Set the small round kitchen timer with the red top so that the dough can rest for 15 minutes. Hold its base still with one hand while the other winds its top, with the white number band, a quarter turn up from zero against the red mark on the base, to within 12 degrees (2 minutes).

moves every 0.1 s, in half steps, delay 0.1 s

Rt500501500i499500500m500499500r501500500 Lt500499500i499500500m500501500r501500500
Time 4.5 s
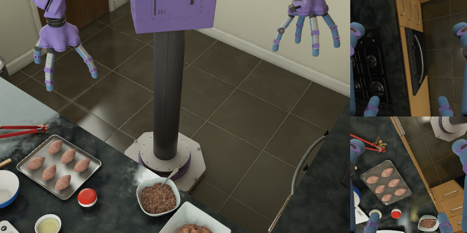C547 R418728519500600500595500470195t500390679i609500679m500609679r391500679 L632714544511590458401511498195t500610679i610500679m500390679r390500679

R503502489497498497500t500512500i488500500m500488500r512500500 L500502500500500503500t500488500i488500500m500512500r512500500
R507506473494496491500 L496504499500500508500i488500500m500512500r512500500
R513510453489494486500t500510499i489500499m500489499r511500499 L486508494498498516500t500490500i489500500m500511500r511500500
R521514424482490476500t500506499i490500499m500490499r510500499 L475510488498498524500t500494500i489500500m500511500r511500500
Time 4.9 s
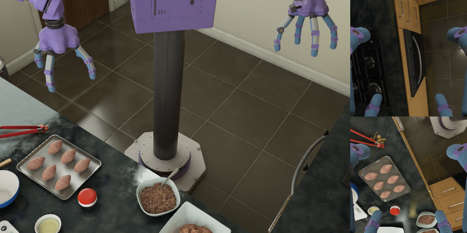C547 R420729513506600495596493473174t500403679i597500679m500597679r403500679 L630715544505590457400505498175t500597679i597500679m500403679r403500679

R524518404475488469500t500505500i489500500m500489500r511500500 L466514486501498530500t500495500i489500500m500511500r511500500
R525520403475488469500t500506500i488500500m500488500r512500500 L468512484501496530500t500495500i489500500m500511500r511500500
R525518411473488470500t500507500i487500500m500487500r513500500 L472510486501496530500t500493500i489500500m500511500r511500500
R522516420473490473500t500508500i488500500m500488500r512500500 L473508487501498527500t500492500i489500500m500511500r511500500
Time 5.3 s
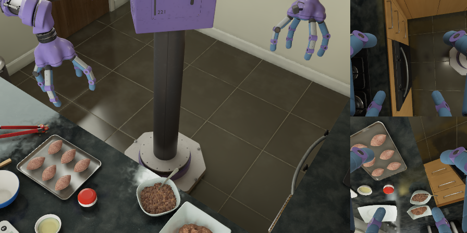C547 R424733496526595482594471484155t500409679i584500679m500584679r416500679 L624717541489590458401486495157t500591679i585500679m500415679r415500679

R520514429476494476500t500508500i488500500m500488500r512500500 L477508488501498521500t500492500i489500500m500511500r511500500
R518512438478496477500t500509500i488500500m500488500r512500500 L479508490501498518500t500491500i489500500m500511500r511500500
R516512439478496477500t500509500i488500500m500488500r512500500 L479508487500498520500t500491500i488500500m500512500r512500500
R518516432475494474500t500510500i488500500m500488500r512500500 L476510484501498524500t500491500i488500500m500512500r512500500
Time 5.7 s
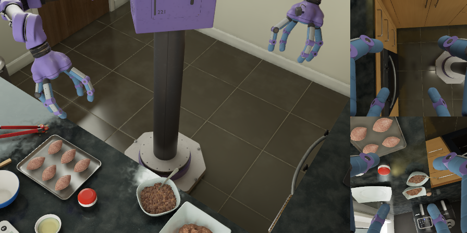C547 R429736481543585470588454495129t500420679i569500679m500569679r431500679 L618719538475588459405470494132t500580679i572500679m500428679r428500679

R522520420469494469500t500510500i488500500m500488500r512500500 L470510484501498530500t500491500i488500500m500512500r512500500
R522522420469496469500t500511500i488500500m500488500r512500500 L469510483501498530500t500490500i488500500m500512500r512500500
R518516438472498474500t500512500i495500500m500495500r505500500 L475508483501498524500t500489500i494500500m500506500r506500500
R515512455476500481500t500512500i496500500m500496500r504500500 L478506483500500520500t500488500i494500500m500506500r506500500
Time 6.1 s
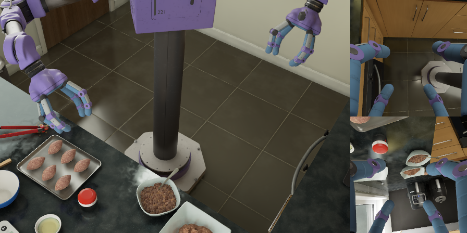C547 R434739464562565455576435511099t500436679i554500679m500555679r446500679 L611721535457581460414450491103t500566679i557500679m500443679r443500679

R512512461478502483500t500512500i498500500m500498500r502500500 L478506483501500518500t500488500i496500500m500504500r504500500
R512512461478502480500t500504499i490500498m500490498r510500498 L475506480503500520500t500497499i493500499m500507499r507500499
R512512463472504477500t500504500i499500500m500499500r501500500 L471508476504498524500t500498500i498500500m500502500r502500500
R512514463466508477500t500506499i491500498m500491498r509500498 L466510471504498527500t500495499i494500499m500506499r506500499
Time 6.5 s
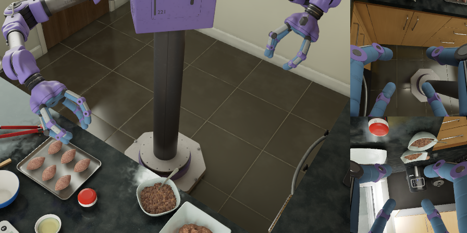C547 R436741457568549446567429521084t500445678i549500678m500549678r451500678 L606722531447575461421439490089t500557679i551500679m500449679r449500679

R509512469463514477500t500500501i504500501m500503501r497500501 L461510469505500528500t500499500i501500500m500499500r499500500
R507508476463516477500t500500501 L456510464507500530500t500497500
R506506483469520480500i505500501 L457510461507500530500
R507504490473522484500 L455510460508500528500
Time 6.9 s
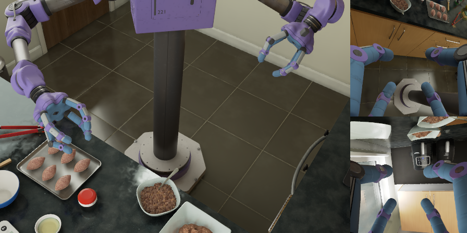C547 R438742450567519429558426534084t500448679i552500679m500551679r449500679 L596724523430562464438422486085t500553679i551500679m500449679r449500679

R507502496479524490500 L455510460508502528500
R506502500486522494500m500501500r499500500 L454510456510502530500
R506498503490520498500 L454510456510502530500
R504500501496522501500 L448508453511502528500
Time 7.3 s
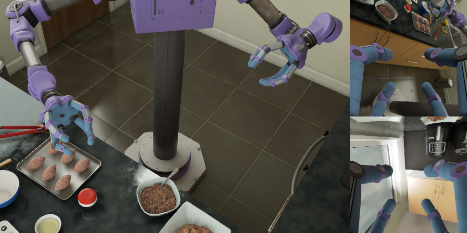C547 R439742449555507417560428534084t500448679i552500679m500552679r448500679 L585725514417547470457412481085t500553679i552500679m500448679r448500679

R506502503500522503500 L444510446512502530500
R504502501504520507500 L443510444512502530500
R504506499508516509500 L450508451512502527500
R506508497513514510500 L455506457510502524500
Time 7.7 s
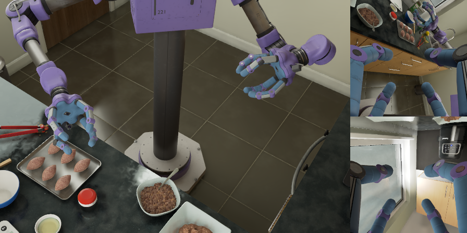C547 R439742449544509411566429525084t500448679i552500679m500552679r448500679 L574726505409533475474407474085t500553679i552500679m500448679r448500679

R507514499515512513500 L455508457510502521500
R509518497518510516500 L455508457510502521500
R507518496520508514500 L454506456510504521500
R506520492522506514500 L451508453513504521500
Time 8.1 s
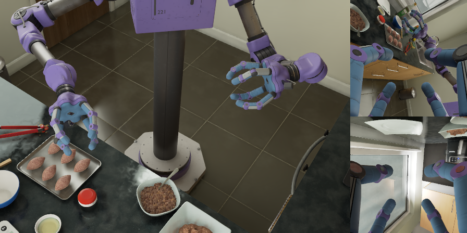C547 R439745448535523409574434512084t500448679i552500679m500552679r448500679 L564727496404519479489406466085t500553679i552500679m500448679r448500679

R504526487527502519500 L443510447515504524500
R503530483531498520500 L435510443515504527500
R502532482534494520500 L431510439515504527500
R502534479537490520500 L430510437518504527500
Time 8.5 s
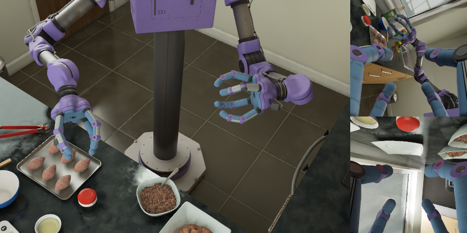C547 R440752445530545416582443499084t500448679i552500679m500552679r448500679 L551729484401503485504410456085t500553679i552500679m500448679r448500679

R500534477538488522500 L428510439518506527500
R500534477538488522500 L428512439518504527500
R499534476539486523500 L427512440518504527500
R499536476541484522500 L427514440520504526500
